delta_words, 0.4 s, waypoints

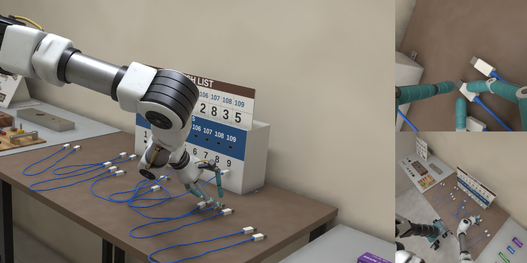R 100 617 1424, 55 71 43, -56 70 -43, 18, tips 0 -17 199, 13 8 198, -12 7 199. Base. Camera 646, 2 28 96, 100 -7 0

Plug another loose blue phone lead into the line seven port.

R right 2 tipaway 0 open 5t500499500i502501501m497502501 B500500500
